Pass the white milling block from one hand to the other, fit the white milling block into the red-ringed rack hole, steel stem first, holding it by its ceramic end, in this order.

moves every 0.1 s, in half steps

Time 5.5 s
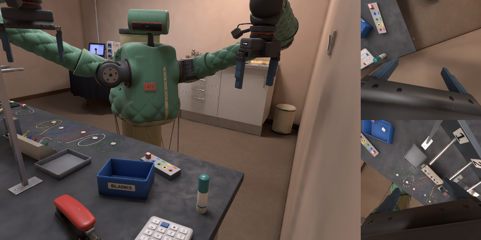C521 R401525412500600500412500453110e303490490 L556537413500600500588500547110e612501525

R500496504500500500460 L500498504500500500460
R510502505496498496460 L484506495498496500460
R527510506491494493460 L459518483498492500460
R539516507487492489460 L436528473496490500460
R545518509485490487470 L423534468494488498460
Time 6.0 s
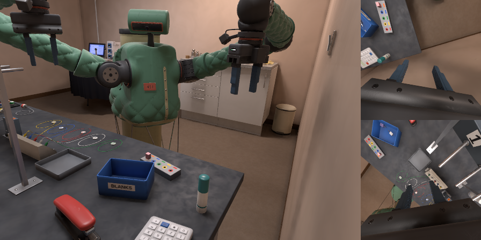C521 R407528413506600493414502449034e302492489 L545542408500600498585501552052e608502520

R547518510483488485500 L417536466494486498460e451506444
R547518508483488485500 L417536466494484500473e447506442
R543520507483488485500 L415536466494484500500e445510442
R536520503483488483500 L417536466494486500500e441514438
R532520498481488483500 L415538464494486500500e439516441
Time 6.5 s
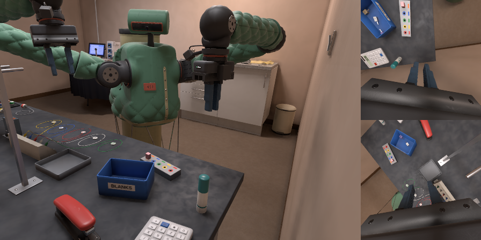C521 R418534413521595478421504439034e298501486 L522553398502600494577503564014e595502507

R528520496481488483500 L417536466494486500500
R526518498483488483500 L417536466494486498500
R526518498483488485500 L417536464494484498500
R526518498481488485500 L415536466494486500500
R528520498481488483500 L417536466494486500500
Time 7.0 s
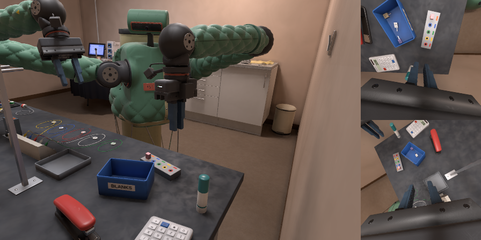C521 R425540412538586466429503430034e294518482 L498564388503599489567506574014e579505494

R526518498483488483500 L419536466494486500500e422520450
R526518498483488485500 L417536464494486500500e416520450
R524518498483490485500 L417536466494486500500
R522514498485490487500 L419536468494486498500
R518512501487492489500 L432530471494488498500
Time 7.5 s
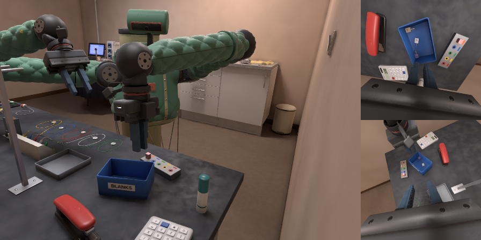C521 R432546410552575458437501423034e292538478 L476574378506599486557509582014e558509483

R516508501489494491500 L446522478494490500500
R512504501494496494500 L469512488496494500500
R506500504496498498500
hold
hold
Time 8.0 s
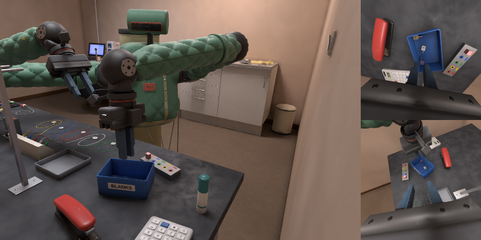C521 R434547410555571456439499421034e292547476 L470577376506598484554510584014e551512479

hold
hold
R500496504
R500494506 L502494506
hold
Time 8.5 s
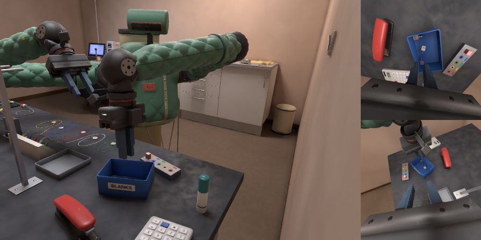C521 R433547410556571456438500421034e292547476 L470577376506598484554510584014e551511479

hold
L500496502
hold
L500502502
R502496504 L502522504500498500500
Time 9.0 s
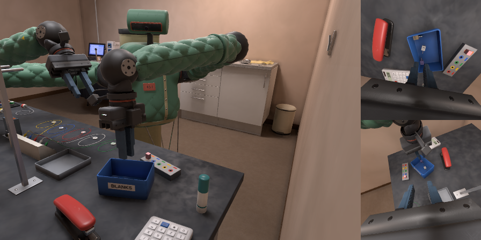C521 R433547410556571456438500421034e292547476 L470578376506598484554510584014e551512479

L502544504500496500500
L502558502500496500500
R500496502 L502562502500496500500
L504562502
L504552500498498500500e489536487
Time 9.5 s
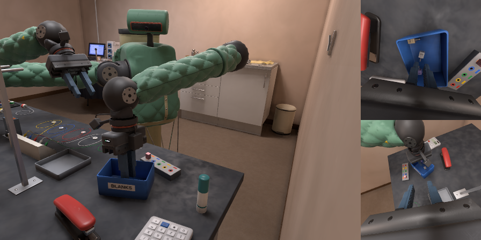C521 R434547410555571456438500421034e292546476 L470595375507599484551510585014e552519477

L502536500e487528489
L502522498e485526489
L502516498e483524489
L502512498
L502504500
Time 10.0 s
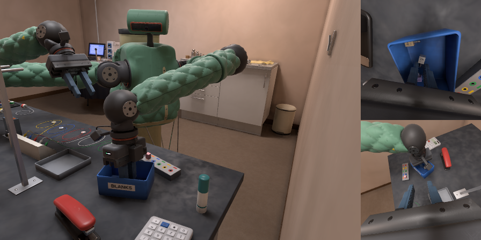C521 R434547410555571456438500421034e292546476 L471601374507598484551510586014e551523476

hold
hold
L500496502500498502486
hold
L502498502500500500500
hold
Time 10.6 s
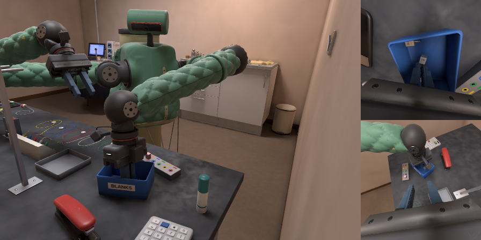C521 R434547410555571456438500421034e292546476 L471601374507599484550511586005e551523476

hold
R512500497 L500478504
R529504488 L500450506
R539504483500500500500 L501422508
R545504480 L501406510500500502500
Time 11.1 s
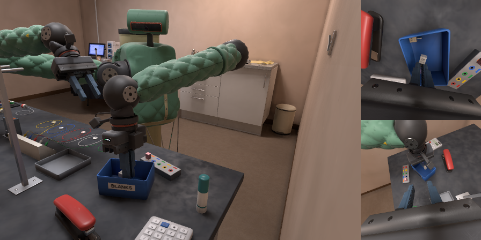C521 R440548407555571457438500421034e293527479 L471589375506598484550511586006e552518477

R548506476 L503414510507502510500
R552510472 L509434511514504519500
R556512470 L515456511518506527500
R558510471 L519468511520506531500
R558508473 L517474515521506533500
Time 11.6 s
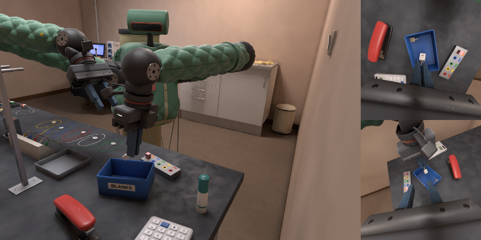C521 R455552398555571457439500421034e308499473 L474576377485599499552509585005e558520479

R554508474 L517474515521506533500
R554508474 L517474515521506533500
R554508472 L517474513520506531500
R550508474 L519472513520506531500
R542506479 L517472513521506533500e497544490
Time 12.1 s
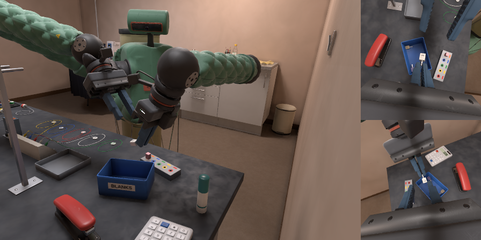C521 R469555390555571457439500421034e325486464 L479569380457588519554508584005e566531479

R533504485 L515476513518504527500
R531502488 L513480511514504521500
R521500492 L507486508509504513500
L504492504
R500498502
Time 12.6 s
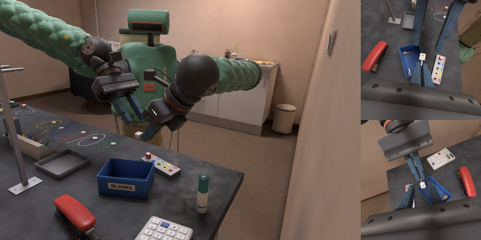C521 R474557387556571457439500421034e332482460 L481566381446579529555507583005e567537479

hold
L500496504
R501492508498500496500 L501492508502500506500
R501486516497500492500 L501486516505500516500
R500482524495500490500 L502480522510500523500
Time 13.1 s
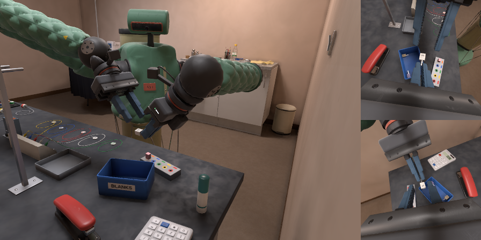C521 R474555389558568456439501421034e331483461 L481564383441575531555509583005e569538479

R500480526495500488500 L504476524512500527500
R500478526495498488500 L502476524512500529500
R500478528493498487500 L502474524512500529500
R500478526493500487500 L502476526514500529500
R500478528495500486500 L502474528514502531500
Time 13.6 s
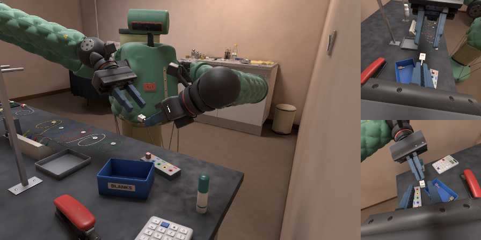C521 R474550395566558452439504421034e322488464 L481558389424552539552513585005e575549482

R502480524495500488500 L502474524512502529500
R500484520495500490500 L504476522512500527500
R499484518495500492500 L504478522510500525500
R499484518497500492500 L503482518508500519500
R501488514498500494500 L501486512505500512500
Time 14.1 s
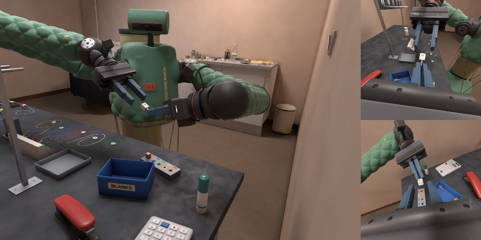C521 R474546400571550450440506421034e316496465 L482553394415530543549516586005e580561484

L500492506502500506500
hold
hold
R502498502
R512502497500498502500
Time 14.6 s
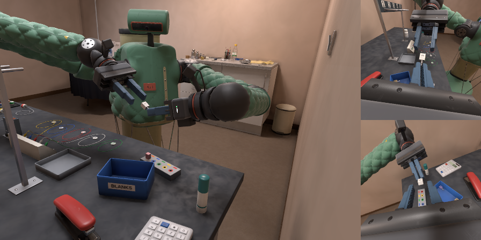C521 R474546400571550450440506420034e316497464 L482553394414529543549516586005e580562484

R521508490
R523510488
R519510490
R516506495
R510504497
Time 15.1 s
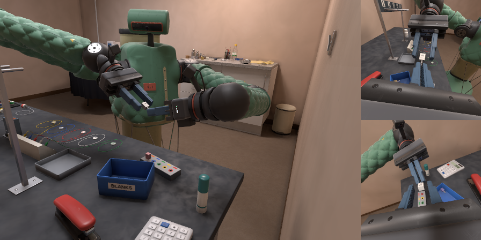C521 R479550396571551451440506420034e322494460 L482553394415529543549516586005e580562484

hold
R502498502
R502496502500498500466
hold
hold
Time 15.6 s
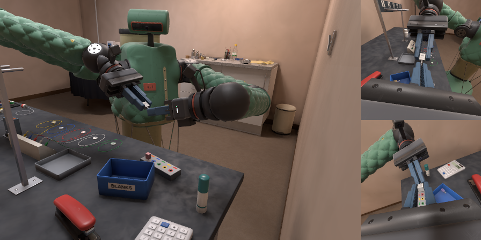C521 R480550396571551452441506419013e323494460 L482553394415529543549516586005e580562484

hold
hold
L500496504
hold
hold
L500496504500500500519
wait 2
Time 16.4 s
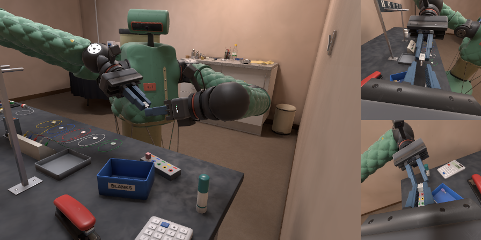C521 R480550396571551452441506419013e323494460 L482553394415529543549516586024e580562484

hold
L504496502500500500526
L522496500
R502500504500500502500 L539492505e504496502
R508510503505502510500 L549486534e536500521
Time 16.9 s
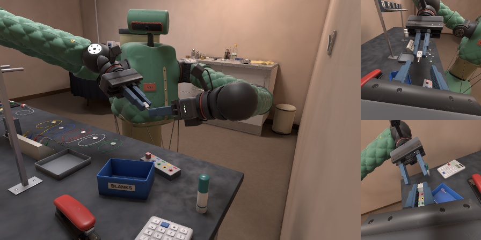C521 R480551396571552452441506420013e323493460 L488552395414529543549516586050e582561485

R514522501511502517500 L551480568e559510536
R520530500516502525500 L555476586e572510549
R522534500518502529500 L551476590
R522536500520502529500 L547476591
R520538498520500527500 L545478589
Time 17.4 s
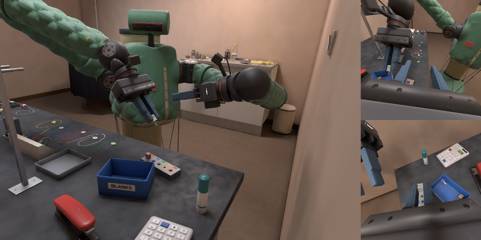C521 R485560395555574461438505422013e342475459 L501547417414529543548516586050e603563500

R518538499520500529500 L543478585e556506554
R518536501520502529500e574502450 L542480581
R522534502520502529500e568524441 L538482571500502500500
R520536502520500529500e563538439 L526486554
R520536500520500527500e565540439 L512488529
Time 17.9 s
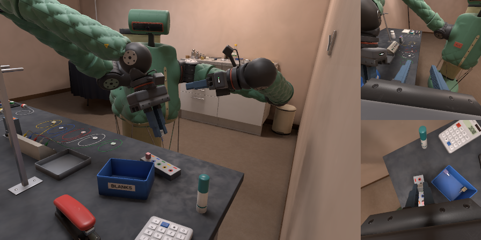C521 R491571395533592478437504423013e358476448 L511543435415529543549516586050e618563515

R520534500518502527500e570540440
R518532501518502529500e576540442 L500498504
R520534500520502529500e584532449
R520536502520502527500e587534453
R518538503518500527500e580544452
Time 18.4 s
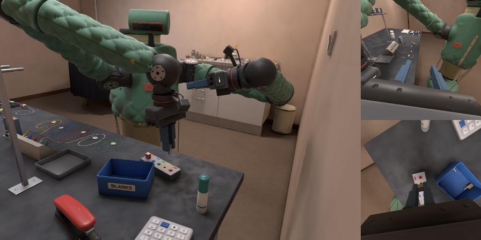C521 R496581394507600496435502424013e376484435 L511543435415529544549516586050e618564516

R512542501512500519500e563544459
R506544502507500510500
R500536504
R500524504
R500510502
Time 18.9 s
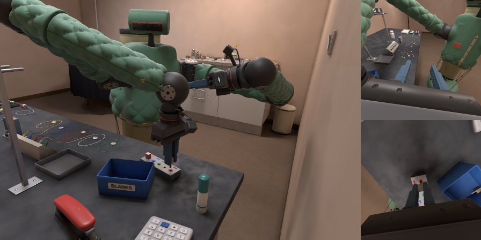C521 R497592394501600501435501424013e383490430 L511543435415529544549516586050e618563516

R502502502
hold
hold
hold
R500498502
R500502502
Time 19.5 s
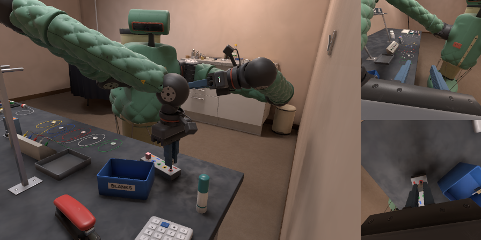C521 R497592394501600501435501424013e384490429 L511543435415529544549516586050e618563516

R500506502
R500508502
R500506502
R500506504
R500506504
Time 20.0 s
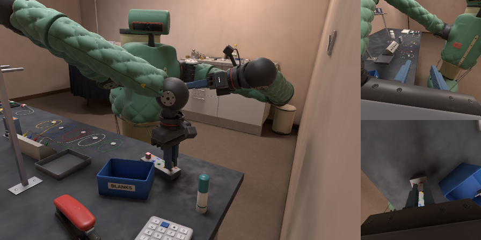C521 R497595394501600501435501424013e384491429 L511543435415529544549516586050e618563516

R500506502
R500508502
R500508502
R500506502
R500504502
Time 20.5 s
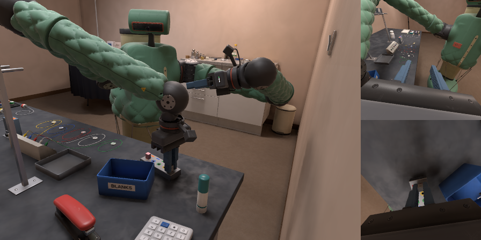C521 R497597394501600501435501424013e385492428 L511543435415529544549516586050e618563516

hold
hold
R500500502500500500521
R500496502
hold
R500492504
